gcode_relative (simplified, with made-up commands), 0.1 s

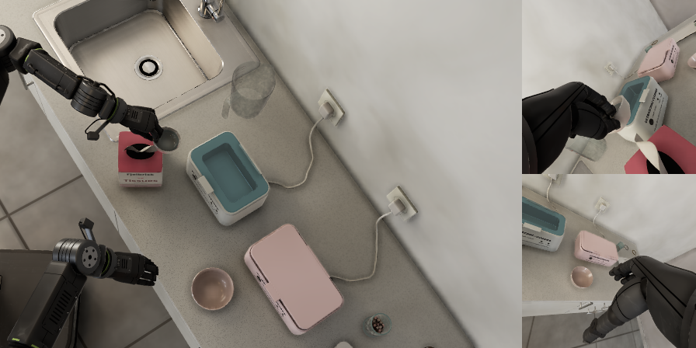R 468 -46 350, 0 0 -100, 100 0 0, 81, tips 13 -10 103, 18 89 104, 3 90 105, -11 90 102, -24 88 86. L 499 318 234, 37 -6 -93, -91 15 -38, 0, tips 16 -36 104, 21 -46 106, 6 -44 106, -9 -36 47, -18 -35 43. Camera 532 -326 1793, 15 33 -93, 99 -1 16

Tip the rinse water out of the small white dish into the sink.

T1 G91 G1 X-0.1 Y-4.0 Z1.6
T2 G91 G1 X-2.8 Y21.0 Z-4.4 A-0.1 B-0.1 C3.1 S0.0
